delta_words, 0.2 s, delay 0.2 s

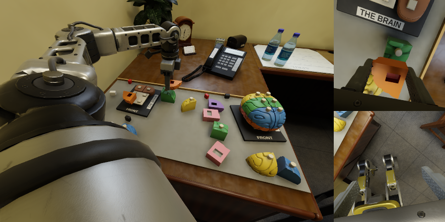R 307 127 -64, 0 100 0, 58 0 -81, 110. L 11 363 544, 0 100 1, 24 -1 97, 57. Base. Head 54 45. Camera 1230, 0 71 71, 100 0 0

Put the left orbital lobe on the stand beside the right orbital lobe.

R right 0 tipaway 0 L left 109 down 5 near 42 tipnear 1 cw 4 close 10 B500500500
